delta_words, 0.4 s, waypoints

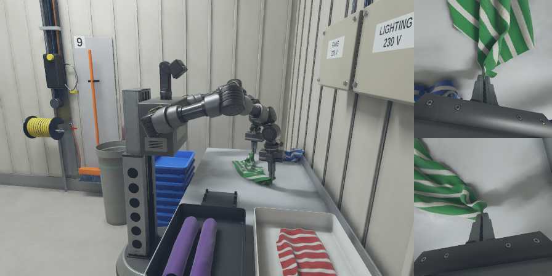R 318 484 1182, 9 100 -1, 88 -8 -47, 3. L 301 494 1581, 0 100 0, -88 0 48, 3. Base. Camera 558, 0 25 97, 100 -1 0

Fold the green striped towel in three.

R left 23 up 50 open 2 L left 19 up 50 near 2 close 3 B500500501
